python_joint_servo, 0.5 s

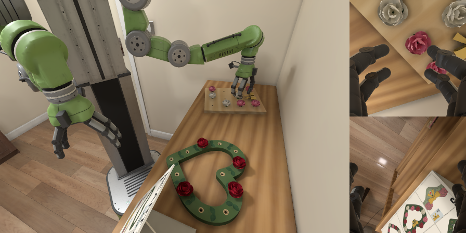R joints -16 -45 94 69 108 162 52, 387 -106 209, 0 0 -100, 31 95 0, 126, tips 18 -74 147, 18 74 147, -18 74 147, -18 -74 147. L joints 61 -6 64 46 48 -132 -92, 300 586 109, 0 -1 -100, -18 98 -1, 49, tips 19 33 147, 18 -32 147, -18 -32 147, -18 33 147. Torso joints 745. Base. Camera 789 -28 512, -73 34 -58, 48 87 -8
right.servo_j([-0.285, -0.789, 1.648, 1.198, 1.878, 2.831, 0.905])
right.gripper.move(0.126)
right.move_thumb(0.018, -0.074, 0.147)
right.move_index(0.018, 0.074, 0.147)
right.move_middle(-0.018, 0.074, 0.147)
right.move_ring(-0.018, -0.074, 0.147)
left.servo_j([1.060, -0.112, 1.117, 0.805, 0.844, -2.297, -1.608])
left.gripper.move(0.049)
left.move_thumb(0.019, 0.033, 0.147)
left.move_index(0.018, -0.032, 0.147)
left.move_middle(-0.018, -0.032, 0.147)
left.move_ring(-0.018, 0.033, 0.147)
torso.move(0.745)
base.move(0.000, 0.000, 0.000)

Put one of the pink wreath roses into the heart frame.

right.servo_j([-0.285, -0.802, 1.677, 1.178, 1.885, 2.823, 0.912])
left.servo_j([1.096, -0.050, 1.074, 0.789, 0.836, -2.292, -1.621])
left.move_thumb(0.019, 0.032, 0.147)
torso.move(0.741)
